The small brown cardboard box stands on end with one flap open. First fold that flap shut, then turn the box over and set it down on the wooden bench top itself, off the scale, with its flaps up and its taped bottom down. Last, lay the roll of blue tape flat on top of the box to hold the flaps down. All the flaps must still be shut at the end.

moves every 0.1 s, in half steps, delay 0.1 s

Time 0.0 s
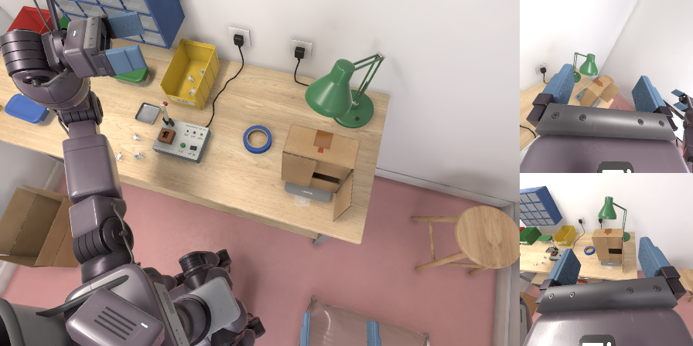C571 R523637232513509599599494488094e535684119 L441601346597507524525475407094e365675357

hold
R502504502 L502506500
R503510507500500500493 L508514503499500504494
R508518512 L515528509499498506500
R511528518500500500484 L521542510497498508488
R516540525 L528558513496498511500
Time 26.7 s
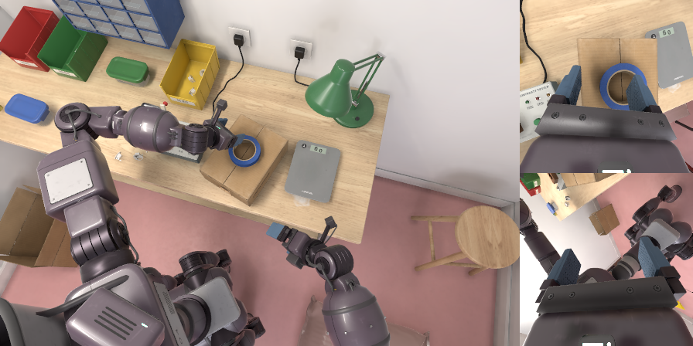C571 R501712273437568537554573458094e546684170 L464722364549572549571500430080e356689354

L483434505500500500507
L487450504
L491468503
L498484502
L500496502e500490500
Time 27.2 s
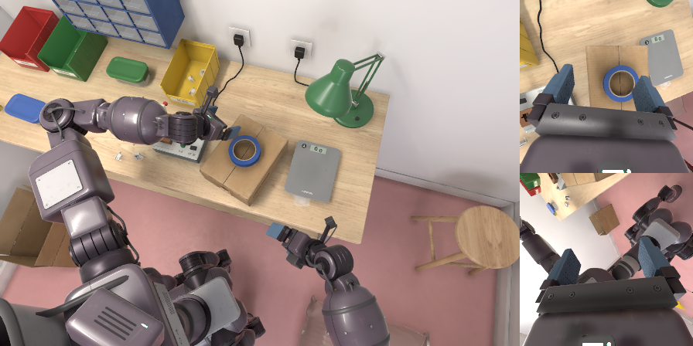C571 R501712273437568538554573458094e546684170 L460708364549572549571499430094e352681352

Le502490500
hold
hold
hold
hold
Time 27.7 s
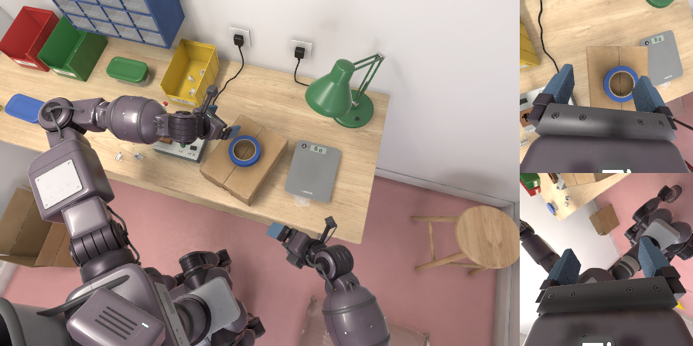C571 R501712273437568538554573458094e546684170 L460708364549572549572500430094e352679352

hold
hold
hold
hold
hold
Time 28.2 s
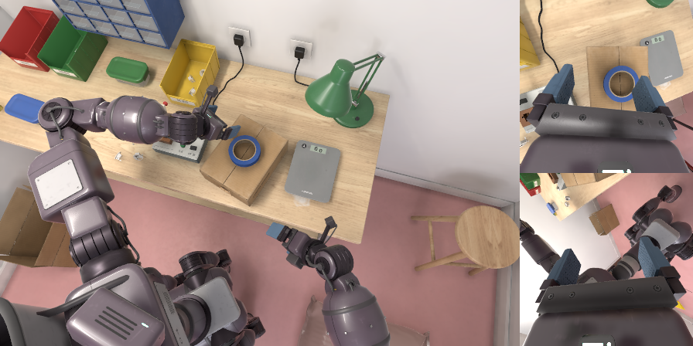C571 R501712273437568538554573458094e546684170 L460708364549572549572500430094e352679352

done
